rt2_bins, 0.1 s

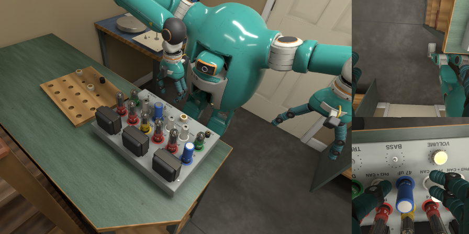R 355 -24 164, -2 4 -100, 1 100 4, 49, tips 0 -33 145, 12 32 147, -12 33 147. L 342 401 273, 0 0 -100, 0 -100 0, 126, tips 0 75 145, 12 -74 147, -12 -74 147. Base. Camera 824 298 650, -59 -35 -73, -61 79 11

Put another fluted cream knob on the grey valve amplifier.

0 133 110 128 128 128 128 155 128 128 128 128 128 128 128 128 128 128 128 128 128 128 128 0 128 128 128 128 128 128 128 128 128 128 128 128
